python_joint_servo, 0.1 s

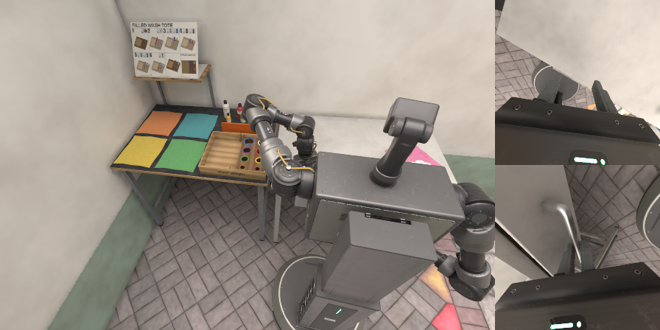R joints -17 29 -42 120 9 -49 -57, 330 -143 699, 58 32 -75, -78 -5 -62, 12. L joints 96 33 -112 130 -65 -12 31, 407 184 897, 7 -13 -99, 45 -88 15, 59. Torso joints 744. Base. Camera -435 239 1855, 64 20 -74, 23 -97 -6
right.servo_j([-0.293, 0.511, -0.731, 2.093, 0.163, -0.853, -0.988])
right.gripper.move(0.012)
left.servo_j([1.677, 0.577, -1.954, 2.268, -1.134, -0.213, 0.533])
left.gripper.move(0.059)
torso.move(0.744)
base.move(0.000, 0.000, 0.000)

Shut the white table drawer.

right.servo_j([-0.257, 0.504, -0.726, 2.069, 0.133, -0.853, -0.962])
right.gripper.move(0.000)
left.servo_j([1.676, 0.578, -1.954, 2.265, -1.133, -0.211, 0.529])
